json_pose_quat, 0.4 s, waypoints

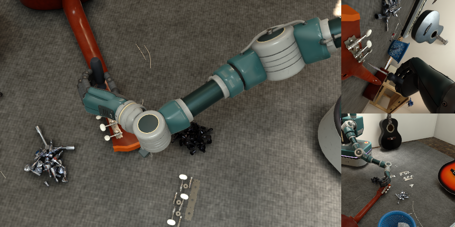R 586 -574 148, -46 -85 -26, 88 -46 -6, 19, tips 4 28 123, 21 61 125, 4 63 126, -13 64 123, -27 63 109. Camera 823 -87 1004, -34 -33 -88, -79 60 8
{"arm": {"position": [0.586, -0.574, 0.148], "rotation": [0.294, 0.670, 0.427, -0.531], "gripper": 0.019, "thumb": [0.004, 0.028, 0.123], "index": [0.021, 0.061, 0.125], "middle": [0.004, 0.063, 0.126], "ring": [-0.013, 0.064, 0.123], "little": [-0.027, 0.063, 0.109]}}

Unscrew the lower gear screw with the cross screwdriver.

{"arm": {"position": [0.585, -0.573, 0.148], "rotation": [0.259, 0.686, 0.387, -0.559], "gripper": 0.003, "thumb": [0.008, 0.050, 0.117], "index": [0.021, 0.051, 0.122], "middle": [0.005, 0.057, 0.124], "ring": [-0.013, 0.060, 0.122]}}
